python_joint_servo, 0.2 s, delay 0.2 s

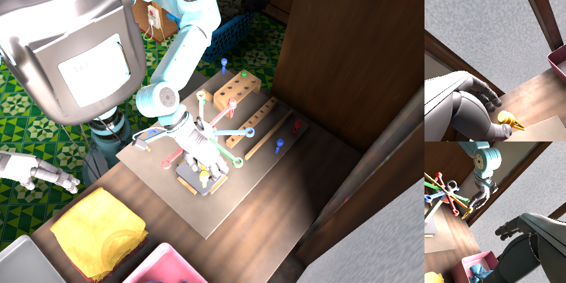R joints 58 86 -33 124 101 -50 -3, 447 -283 353, 26 22 -94, 72 61 34, 96, tips 15 -12 123, 21 106 124, 4 106 125. L joints 109 1 -100 68 65 -83 89, 612 -1 276, 5 1 -100, -94 -34 -5, 34, tips 15 -23 124, 21 -71 125, 4 -72 125. Torso joints 321. Base. Camera 879 -238 991, -37 37 -85, 68 73 2
right.servo_j([1.017, 1.504, -0.577, 2.165, 1.762, -0.871, -0.048])
right.gripper.move(0.096)
right.move_thumb(0.015, -0.012, 0.123)
right.move_index(0.021, 0.106, 0.124)
right.move_middle(0.004, 0.106, 0.125)
left.servo_j([1.901, 0.017, -1.748, 1.183, 1.140, -1.450, 1.556])
left.gripper.move(0.034)
left.move_thumb(0.015, -0.023, 0.124)
left.move_index(0.021, -0.071, 0.125)
left.move_middle(0.004, -0.072, 0.125)
torso.move(0.321)
base.move(0.000, 0.000, 0.000)

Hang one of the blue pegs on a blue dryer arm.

right.servo_j([1.017, 1.505, -0.577, 2.166, 1.762, -0.870, -0.048])
left.servo_j([1.959, 0.270, -1.764, 1.382, 1.167, -1.397, 1.470])
left.gripper.move(0.037)
left.move_thumb(0.015, -0.021, 0.124)
left.move_index(0.021, -0.072, 0.125)
left.move_middle(0.004, -0.073, 0.125)
